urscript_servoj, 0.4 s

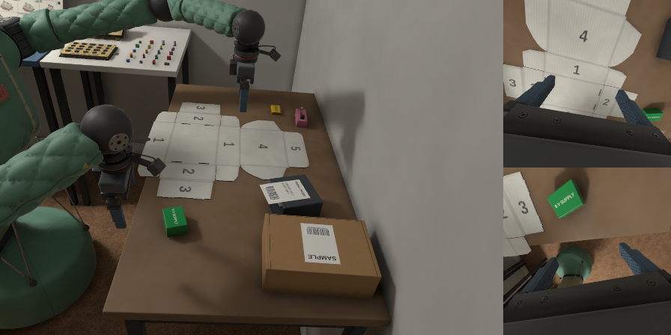R joints 67 76 -48 116 102 -104 38, 621 -466 129, 0 17 -98, 5 -98 -17, 110. L joints 105 15 -91 73 103 -97 59, 879 -67 194, 0 0 -100, 0 -100 0, 110. Torso joints 457. Base. Camera 830 -1079 704, 8 79 -60, 100 -3 9
servoj([1.1698, 1.3304, -0.8351, 2.0288, 1.7748, -1.8075, 0.6667]) # right
rq_move(0) # right
servoj([1.8306, 0.2575, -1.5862, 1.2813, 1.7915, -1.6847, 1.0353]) # left
rq_move(0) # left
set_torso([0.457])
set_base([0.000, 0.000, 0.0000])

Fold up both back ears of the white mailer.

servoj([1.3036, 1.3264, -0.9655, 2.0350, 1.7874, -1.8034, 0.6995]) # right
set_base([0.000, 0.000, 0.0001])
